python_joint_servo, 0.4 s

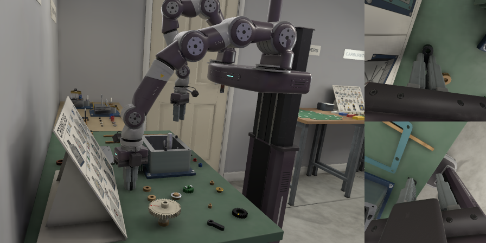R joints 13 33 54 116 0 -22 38, 234 -229 131, -1 0 -100, -77 -64 0, 40. L joints 0 89 8 53 0 30 101, 539 193 14, 0 0 -100, -98 -19 0, 8. Torso joints 906. Base. Camera 699 1017 426, -35 -91 -23, -94 34 8
right.servo_j([0.229, 0.568, 0.936, 2.020, -0.005, -0.377, 0.656])
right.gripper.move(0.040)
left.servo_j([0.009, 1.561, 0.140, 0.918, -0.005, 0.520, 1.758])
left.gripper.move(0.008)
torso.move(0.906)
base.move(0.000, 0.000, 0.000)

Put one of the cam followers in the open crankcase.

left.servo_j([0.008, 1.467, 0.168, 1.001, -0.005, 0.503, 1.759])
left.gripper.move(0.000)
